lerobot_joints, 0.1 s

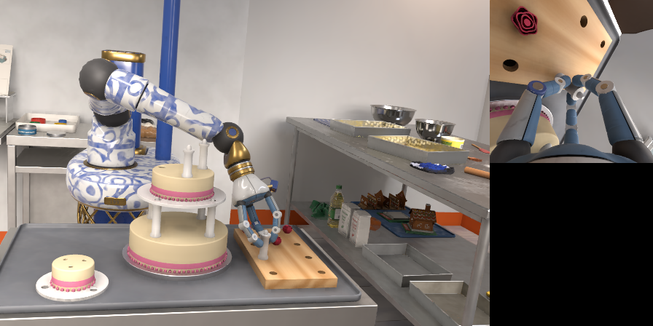R joints 4 69 70 99 73 -48 -82, 537 413 72, 45 38 -81, 86 6 51, 15, tips 0 -10 147, 9 5 146, -23 13 148. Torso joints 575. Base. Camera 1620 207 480, -97 12 -21, 11 99 9
{"j1.pos": 4.0, "j2.pos": 69.2, "j3.pos": 70.3, "j4.pos": 99.3, "j5.pos": 73.1, "j6.pos": -48.1, "j7.pos": -82.2, "grip.pos": 11, "thumb_x.pos": 0.0, "thumb_y.pos": -9.6, "thumb_z.pos": 146.7, "index_x.pos": 9.1, "index_y.pos": 4.8, "index_z.pos": 146.5, "middle_x.pos": -23.4, "middle_y.pos": 13.5, "middle_z.pos": 147.8, "t1.pos": 574.7, "forward.pos": 0.0, "left.pos": 0.0, "turn_left.pos": 0.0}

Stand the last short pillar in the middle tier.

{"j1.pos": 4.0, "j2.pos": 69.2, "j3.pos": 70.3, "j4.pos": 99.3, "j5.pos": 73.1, "j6.pos": -48.1, "j7.pos": -82.2, "grip.pos": 8, "thumb_x.pos": 0.0, "thumb_y.pos": -9.4, "thumb_z.pos": 146.6, "index_x.pos": 9.0, "index_y.pos": 4.9, "index_z.pos": 146.7, "middle_x.pos": -18.0, "middle_y.pos": 10.5, "middle_z.pos": 146.8, "t1.pos": 574.7, "forward.pos": -0.1, "left.pos": 0.2, "turn_left.pos": 0.0}
